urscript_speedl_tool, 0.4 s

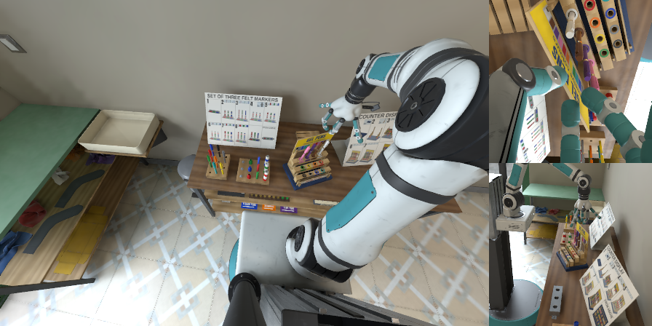R 370 525 488, -2 100 4, -85 0 -52, 21, tips 0 -18 147, 110 -36 132, 11 15 147, -11 15 147, -113 -37 129. Base. Camera 844, 0 86 51, 100 0 0

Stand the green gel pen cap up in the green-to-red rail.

speedl(in_tool([-0.118, 0.220, 0.052, 0.00, 0.02, -0.18]), a=5)
rq_move(220)
set_thumb([0.000, 0.000, 0.000])
set_index([0.003, 0.002, -0.002])
set_middle([0.000, 0.000, 0.000])
set_ring([0.000, 0.000, 0.000])
set_little([0.003, 0.001, 0.000])
set_base([0.000, 0.000, 0.000])
